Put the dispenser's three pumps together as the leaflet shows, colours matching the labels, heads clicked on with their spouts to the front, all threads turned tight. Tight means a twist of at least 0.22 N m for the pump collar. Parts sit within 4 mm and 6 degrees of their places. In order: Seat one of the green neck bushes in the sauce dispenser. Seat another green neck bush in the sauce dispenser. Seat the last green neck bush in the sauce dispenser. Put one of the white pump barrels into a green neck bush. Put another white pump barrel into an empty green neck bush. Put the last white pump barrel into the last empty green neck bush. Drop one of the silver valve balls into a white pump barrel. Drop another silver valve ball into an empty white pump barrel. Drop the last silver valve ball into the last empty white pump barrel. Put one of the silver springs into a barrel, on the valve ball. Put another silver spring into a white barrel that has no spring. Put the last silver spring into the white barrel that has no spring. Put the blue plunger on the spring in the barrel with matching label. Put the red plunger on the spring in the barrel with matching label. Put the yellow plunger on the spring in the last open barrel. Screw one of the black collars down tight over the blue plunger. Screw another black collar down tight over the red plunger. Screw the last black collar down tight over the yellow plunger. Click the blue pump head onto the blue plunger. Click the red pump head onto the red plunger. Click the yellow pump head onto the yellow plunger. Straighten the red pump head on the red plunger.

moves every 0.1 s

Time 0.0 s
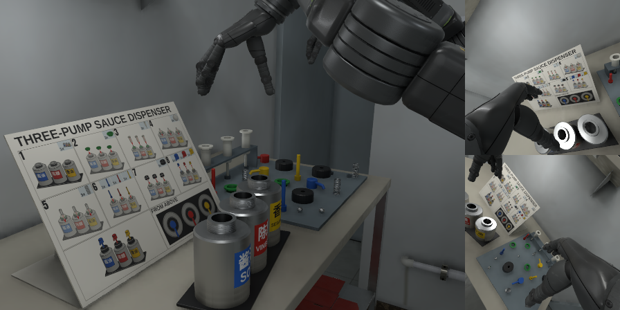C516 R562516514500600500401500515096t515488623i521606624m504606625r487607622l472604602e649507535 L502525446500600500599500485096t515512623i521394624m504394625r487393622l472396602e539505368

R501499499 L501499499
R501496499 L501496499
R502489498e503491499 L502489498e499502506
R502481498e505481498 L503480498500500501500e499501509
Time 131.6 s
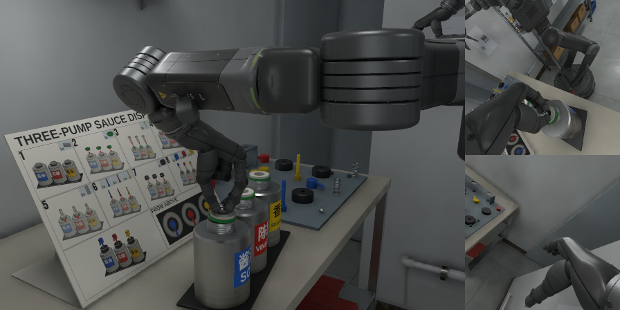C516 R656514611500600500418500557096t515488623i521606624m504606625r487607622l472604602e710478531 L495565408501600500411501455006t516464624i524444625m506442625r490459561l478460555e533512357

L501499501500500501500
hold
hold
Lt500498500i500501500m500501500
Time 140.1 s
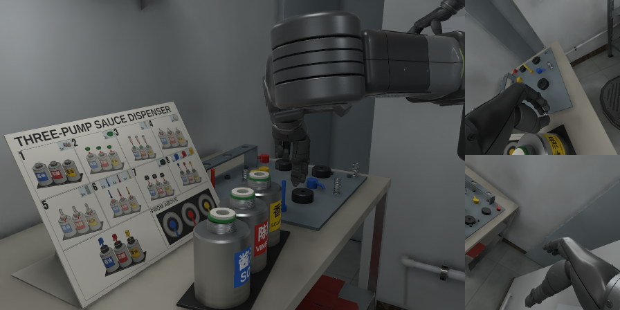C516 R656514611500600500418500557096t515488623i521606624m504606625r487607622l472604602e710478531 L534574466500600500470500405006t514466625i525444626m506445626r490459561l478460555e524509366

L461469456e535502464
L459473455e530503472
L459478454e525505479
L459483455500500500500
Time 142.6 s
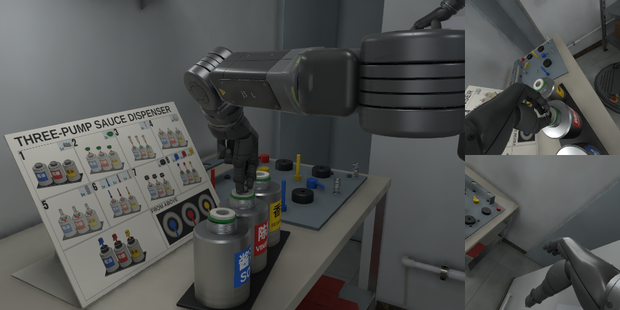C516 R656514611500600500418500557096t515488623i521606624m504606625r487607622l472604602e710478531 L504566433500600501470500405009t515468625i525443626m507444625r490459561l479460555e541512351

Lt500503500i500497500m500497500
Lt500506500i500493500m500492500r500500502l500500502
Lt500504500r500501503
Lt500501499i499496499m500495500l500500503
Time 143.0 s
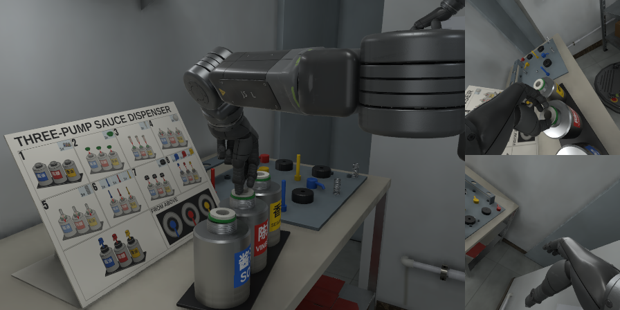C516 R656514611500600500418500557096t515488623i521606624m504606625r487607622l472604602e710478531 L504566433500600501470500405021t514473625i525436626m507436625r490459563l479460556e541512351

Lr500501503
Ll500500502
Lt500499500
Ll500501501
Lr500500501
Ll500501501
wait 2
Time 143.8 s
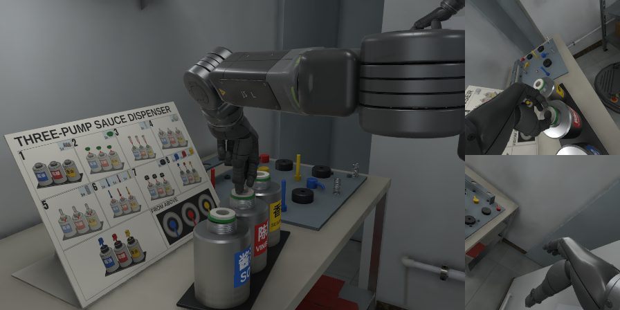C516 R656514611500600500418500557096t515488623i521606624m504606625r487607622l472604602e710478531 L504566433500600501470500405020t515471625i524436625m507435625r490460566l478461560e541512351

L501490503t500504500i500497500m500497500
L502483507
L505483519500498500500
L508489533500495500500
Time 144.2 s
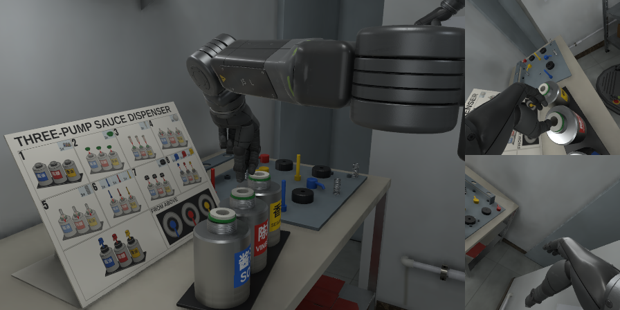C516 R656514611500600500418500557096t515488623i521606624m504606625r487607622l472604602e709478531 L505560438499600501472501404027t515474625i524433625m507433625r490460566l478461560e540511352

L512497549500492500500
L515504560500491500500
L517510566500491500500
L516514567500490500500
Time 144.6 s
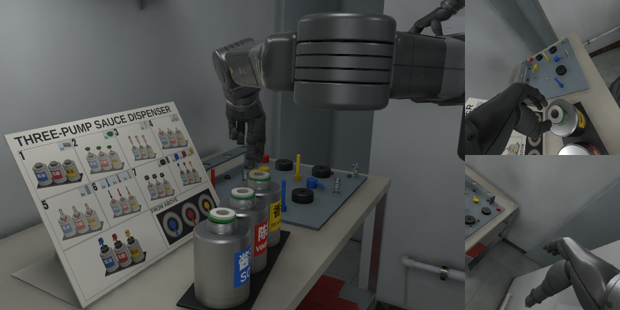C516 R656514611500600500418500557096t515488623i521606624m504606625r487607622l472604602e710478531 L511563462500600500483500401027t515475625i524433625m507432625r490460566l478461560e528508362

L516520565501490500500
L516524563501491500500
L516528562501491501500
L515530562501491501500
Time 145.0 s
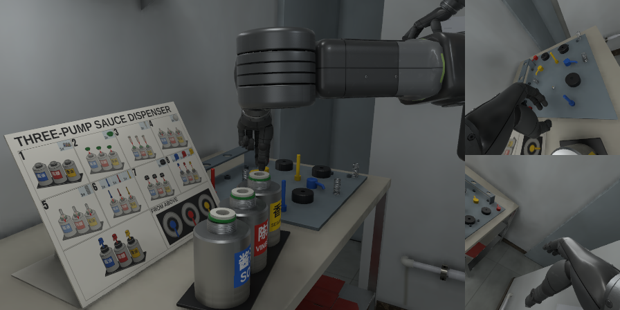C516 R656514611500600500418500557096t515488623i521606624m504606625r487607622l472604602e709478531 L516572484500600500495500400027t515475625i524433625m507432625r490460566l478461560e513512383

L515530561501491501500
L515531560500491500500e483523566
L514533555500491501500e489520562
L512534548501492501500
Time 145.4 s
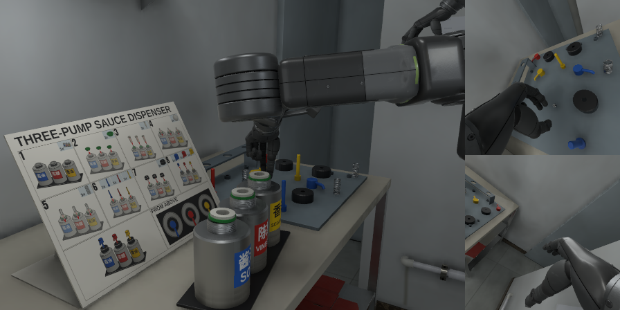C516 R656514612500600500418500557096t515488623i521606624m504606625r487607622l472604602e710478531 L523586511500600500508500400027t515475625i524433625m507432625r490460566l478461560e506521409

L508531532501495501500
L504525517501497501500
L500514505
hold
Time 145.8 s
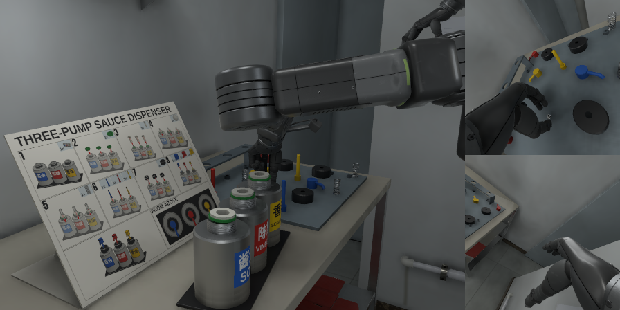C516 R656514612500600500418500557096t515488623i521606624m504606625r487607622l472604602e710478531 L525595518500600501512501401027t515475625i524433625m507432625r490460566l478461560e506526420

hold
hold
hold
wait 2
L500499498
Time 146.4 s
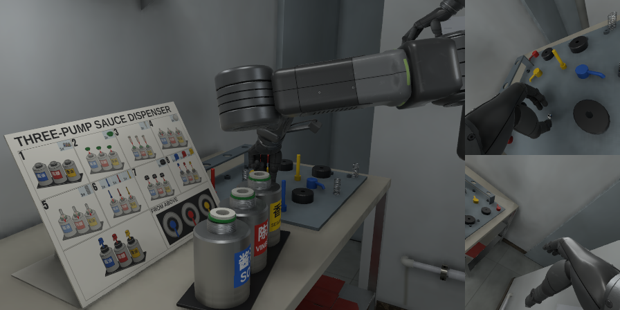C516 R656514612500600500418500557096t515488623i521606624m504606625r487607622l472604602e710478531 L524595518500600501512501401027t515475625i524433625m507432625r490460566l478461560e506526420

hold
hold
L501499499
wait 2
L501505498499500500500
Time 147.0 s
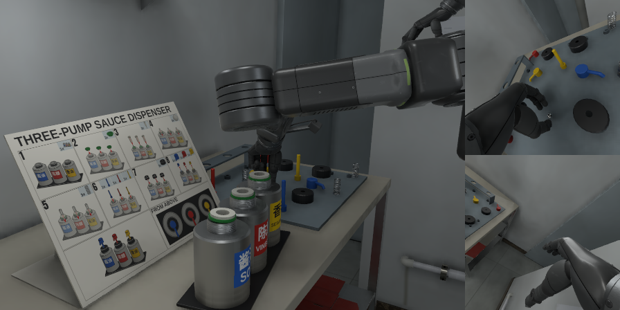C516 R656514612500600500418500557096t515488623i521606624m504606625r487607622l472604602e710478531 L524595517500600501512501401027t515475625i524433625m507432625r490460566l478461560e506526420

L501511496
L501514497
L500512498
L500507499
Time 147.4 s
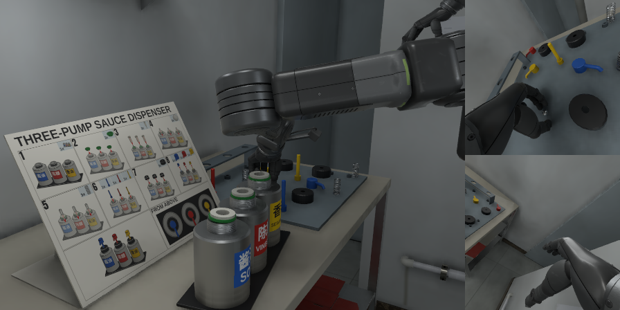C516 R656514612500600500418500557096t515488623i521606624m504606625r487607622l472604602e710478531 L524601516500600500512500401027t515475625i524433625m507432625r490460566l478461560e506528420

hold
hold
L501500499t501494500i500504500m500505500
L501499499
Lt501493500i500504500m500506500
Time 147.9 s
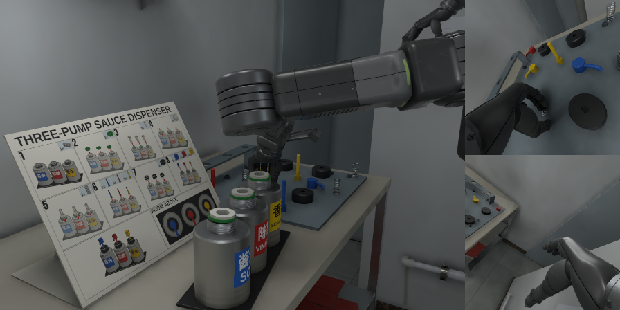C516 R656514612500600500418500557096t515488623i521606624m504606625r487607622l472604602e710478531 L524600516500600500512500401022t514473625i524435625m507436626r490460566l478461560e506528420

Lt501493500i500504501m500506500
L500499499500499500500t500493500i500504501m500506500
Lt500492499i500505500m500506500
Lt500492499i500507499m500506500
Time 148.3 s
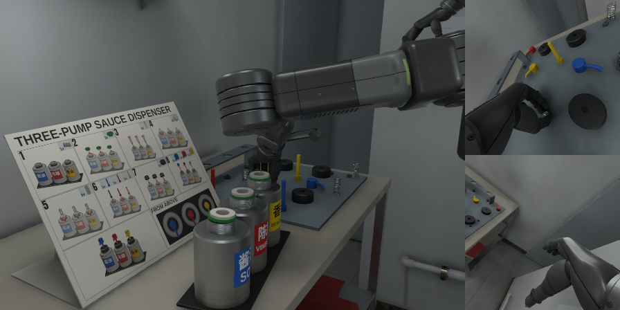C516 R656514612500600500418500557096t515488623i521606624m504606625r487607622l472604602e710478531 L524600516500600499513499401010t515467625i524440626m507443626r490460566l478461560e506528420

Li500507499m500506499
Lt500498499i500502500m500502499
Lt501493498i499501499m499503498r500500499l501500499
Lr500500497l501500498
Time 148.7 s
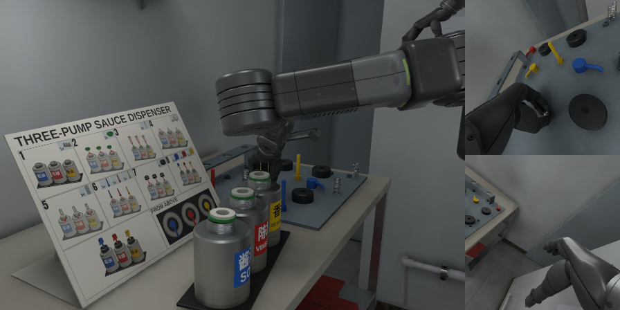C516 R656514612500600500418500557096t515488623i521606624m504606625r487607622l472604602e710478531 L524600516500600500513500401007t515466625i524443626m507445626r490460566l479461560e506528420

Ll501500497
Li499503499m500502499r500500497
L501493500
L501483499r499499498l500499498
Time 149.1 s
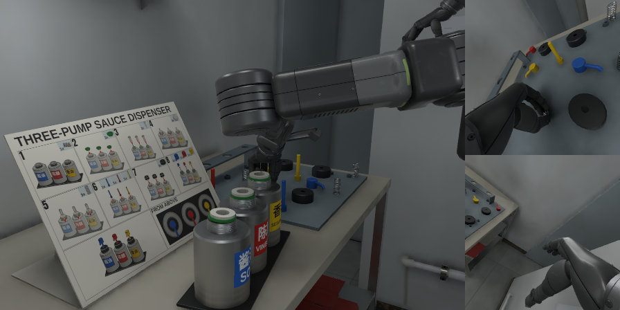C516 R656514612500600500418500557096t515488623i521606624m504606625r487607622l472604602e710478531 L524600516500600499513499401006t515465625i524442625m506445625r491460563l479461557e506528420

L499472490
L496464476
L493461462
L491462450
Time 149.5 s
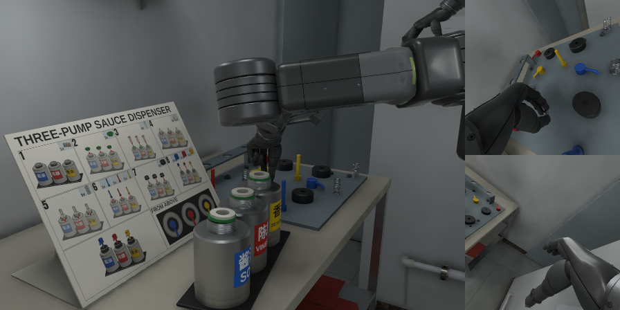C516 R656514612500600500418500557096t515488623i521606624m504606625r487607622l472604602e710478531 L523587508500600500513500401006t515465625i523442626m506445625r490459561l479460555e506522409

L489462443
L489463441t499495498i500503499r500499499
L489464441
L489465440e533482435
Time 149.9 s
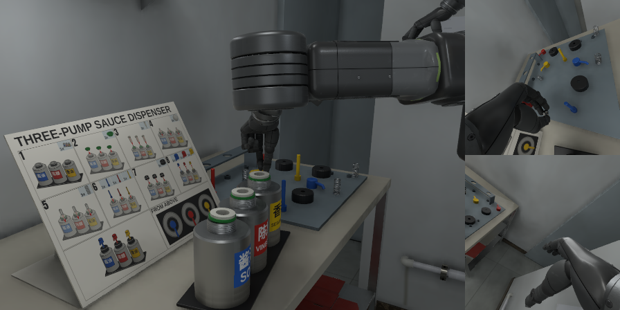C516 R656514611500600500418500557096t515488623i521606624m504606625r487607622l472604602e710478531 L518573485499600500513500401006t515465624i524442625m506445626r490459561l479460555e513512384

L490466442e537486441
L490470443e541490445
L492479453
L494492465
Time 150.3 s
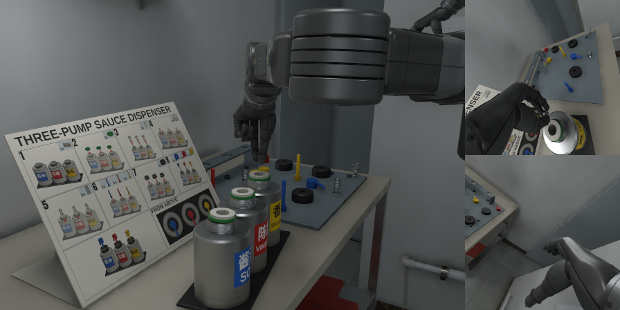C516 R656514611500600500418500557096t515488623i521606624m504606625r487607622l472604602e709478531 L514561462499600500513500401006t514465624i524442625m506445626r490459561l479460555e528507362

L496503480
L497514491
L499515498
hold
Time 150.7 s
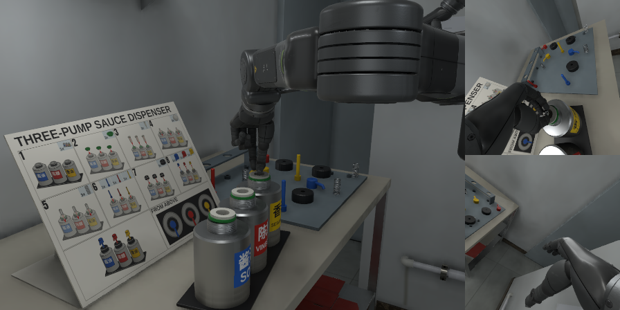C516 R656514611500600500418500557096t515488623i521606624m504606625r487607622l472604602e710478531 L513565457500600500513500401006t514465624i524442625m506445626r490459561l479460555e532506358

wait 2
L501499500
hold
Lt501495499i499503499
hold
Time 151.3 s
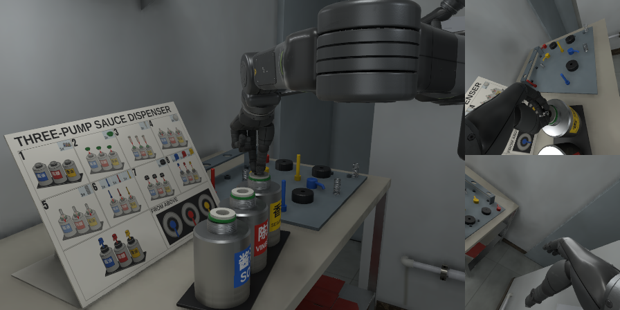C516 R656514611500600500418500557096t515488623i521606624m504606625r487607622l472604602e710478531 L513565457500600500513500401006t514465624i524442625m506445626r490459561l479460555e532506358

hold
hold
hold
L500500502
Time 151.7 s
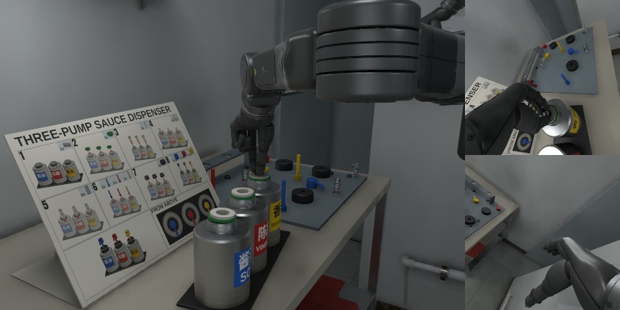C516 R656514611500600500418500557096t515488623i521606624m504606625r487607622l472604602e710478531 L513565457500600500513500401006t515465625i524442625m506445625r490459561l479460555e532506358

hold
hold
L501499500
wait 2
L501498498501501500500
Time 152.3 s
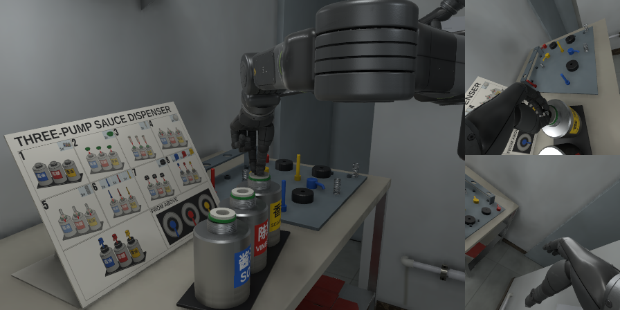C516 R656514611500600500418500557096t515488623i521606624m504606625r487607622l472604602e710478531 L513566457500600500513500401006t515465625i524442625m506445625r490459561l479460555e532506359

L501497497
L501497498
hold
hold
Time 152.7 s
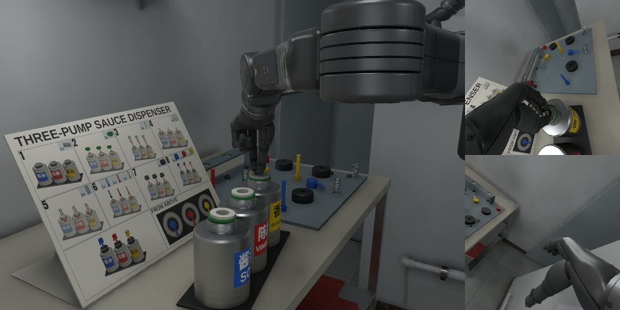C516 R656514611500600500418500557096t515488623i521606624m504606625r487607622l472604602e710478531 L513565457500600501512501401006t515465625i524442625m506445625r490459561l479460555e533506358

hold
Lt500497500i500502500m500501500
Lt500501500i500501500m500501500
Li500499500m500499500
Lt500502500i500498500m500498500
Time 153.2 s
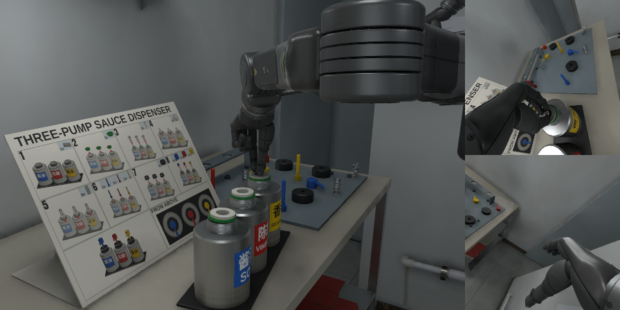C516 R656514611500600500418500557096t515488623i521606624m504606625r487607622l472604602e710478531 L513565457500600501512501401008t515467625i524442626m506445626r490459561l479460555e533506358

Lt500502500i500497500m500497500
Lt500503500i500497500m500497500
Lt500504500i500495500m500493500r500500502l500500502
hold
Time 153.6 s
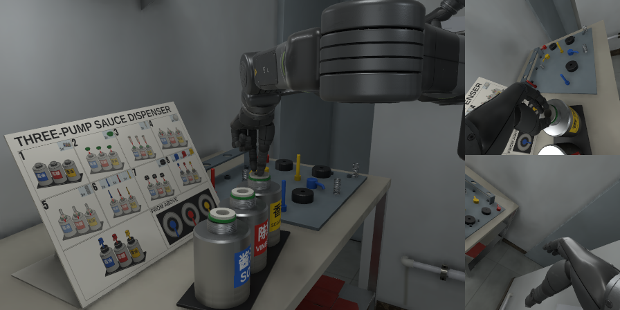C516 R656514611500600500418500557096t515488623i521606624m504606625r487607622l472604602e710478531 L513565457500600501512501401015t514470625i524438626m506440626r490459561l479460555e533506358

hold
Lr500500502l500500502
Lr500500502
Lt501500500r500500502
Ll500500501
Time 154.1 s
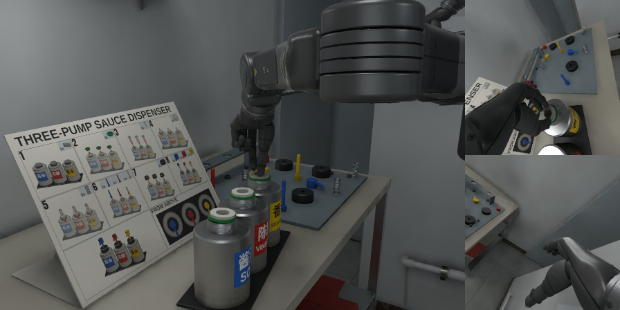C516 R656514611500600500418500557096t515488623i521606624m504606625r487607622l472604602e710478531 L513565457500600501512501401020t515471625i524436626m506436626r490459565l478460559e533506358

Lr500501501
Lr500501501
Ll501501501
hold
L501498500t500501500i500499500m500498500
L502491501t500506500i500494500m500494500
L504485505500501500500
L512487514500502500500
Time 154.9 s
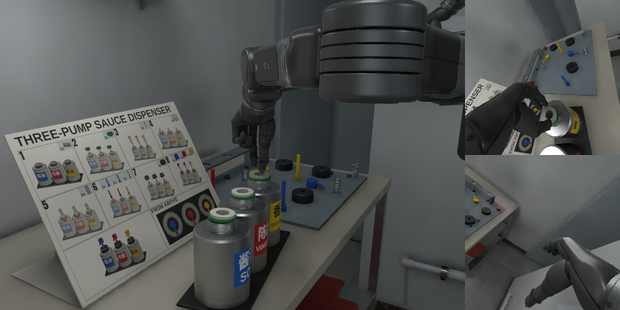C516 R656514611500600500418500557096t515488623i521606624m504606625r487607622l472604602e710478531 L514562457500600501512501401029t515475625i524431626m506431626r490460566l479461560e533506358

L522494524500504500500
L532504536499506500500
L538510544500507500500e465510539
L543515549500507500500
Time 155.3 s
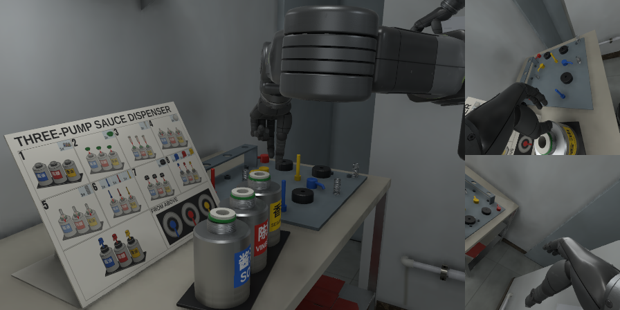C516 R656514611500600501418500557096t515488623i521606624m504606625r487607622l472604602e710478531 L523562468500600500505500400032t515477625i524430626m506430626r490460566l479461560e522507369

L543516549500507500500
L543517549500507500500
L543517548500507500500
L544517548501508500500e479521572
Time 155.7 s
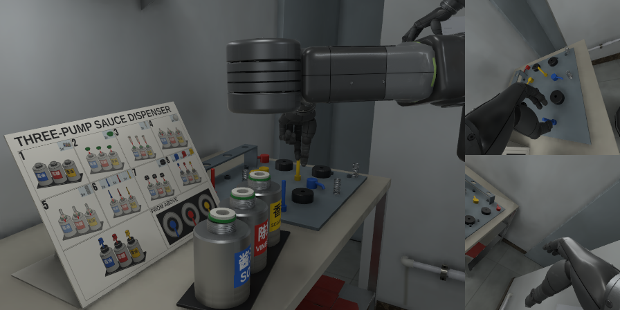C516 R656514612500600500418500557096t515488623i521606624m504606625r487607622l472604602e709479531 L542570490500600499494499400032t515477625i524430626m506430626r490460566l479461560e508516395

L544517548501508500500
L543517548501507500500
L543519546500507500500
L539520541500507500500
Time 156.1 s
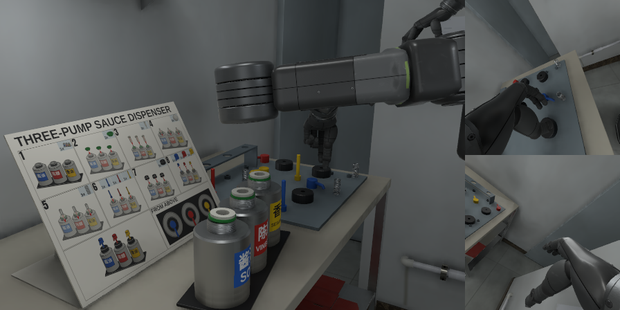C516 R656514612500600500418500557096t515488623i521606624m504606625r487607622l472604602e710478531 L560578510500600499484500401032t515477625i524430626m506430626r490460566l479461560e506525425

L533522535501506500500e511518551
L522522522
L510518510501502500500
L503511502
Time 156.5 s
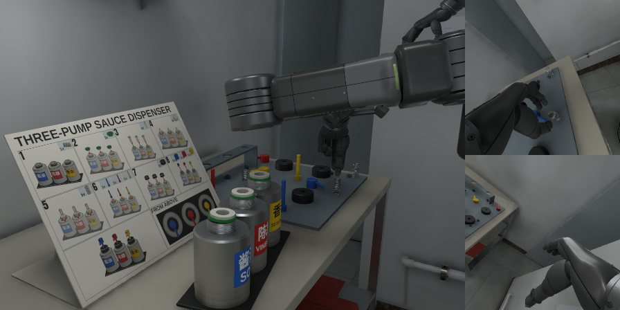C516 R656514612500600500418500557096t515488623i521606624m504606625r487607622l472604602e710478531 L569587521500600500478500402032t515477625i524430626m506430626r490460566l479461560e509531439

hold
L500500499
hold
hold
